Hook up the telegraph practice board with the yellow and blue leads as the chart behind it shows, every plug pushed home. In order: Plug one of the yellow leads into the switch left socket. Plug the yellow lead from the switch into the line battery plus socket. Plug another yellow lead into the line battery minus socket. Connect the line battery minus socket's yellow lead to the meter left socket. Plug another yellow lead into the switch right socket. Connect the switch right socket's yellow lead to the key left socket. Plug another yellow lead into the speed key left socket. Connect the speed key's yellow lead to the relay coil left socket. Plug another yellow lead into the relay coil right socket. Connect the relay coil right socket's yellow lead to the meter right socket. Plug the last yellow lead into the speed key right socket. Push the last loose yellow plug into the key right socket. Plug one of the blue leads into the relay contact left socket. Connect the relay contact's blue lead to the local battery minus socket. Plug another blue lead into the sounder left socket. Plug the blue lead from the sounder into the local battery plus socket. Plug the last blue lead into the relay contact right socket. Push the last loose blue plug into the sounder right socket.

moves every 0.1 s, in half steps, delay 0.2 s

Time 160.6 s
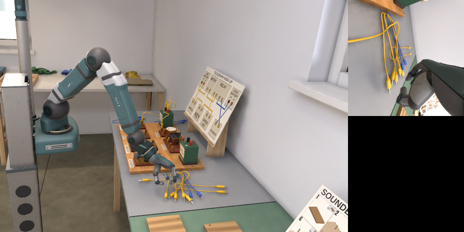C519 R507676530518580442596498527011t517528606i517566608m506543574e429557567

R499500498
R499500498500500500500t505502501i499504503m500500502
Rt527516502i499521509m499500517
Rt543534494i501548507m497532547
Rt541549480i505564490m497585541
Rt518554469i507549483m499603507
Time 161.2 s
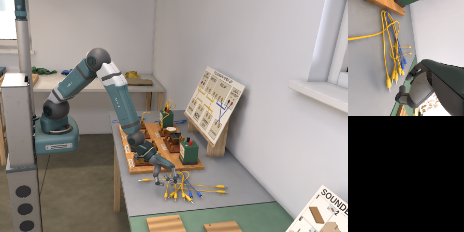C519 R507676529518579442596498527011t527532609i516573613m506542579e429557567

Rt494545471i508524486m501571483
Rt488526483i506509492m501528483
Rt492509494i502499501m500508493
Rt497493506i494476518m499478514
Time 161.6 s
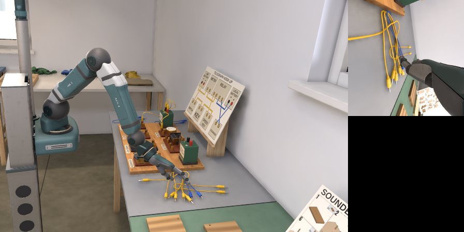C519 R507676529518579442596498527033t567593580i523638603m504643612e429557567

Rt494477513i490442528m500429516
Rt484464512i494420519m502403482
Rt471456501i498437505m503427453
Rt473466494i500467497m503469458
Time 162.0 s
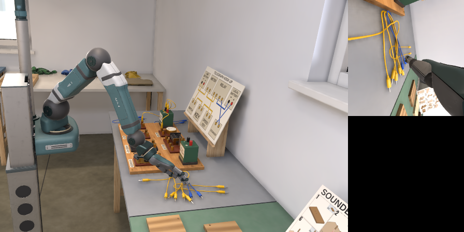C519 R507676529518579442596498527007t556593583i519614620m503617624e429557567

Rt481477494
Rt493491496i500497499m500498493
Rt497497498i500497499
R502504492507506501500t498498499i501496499
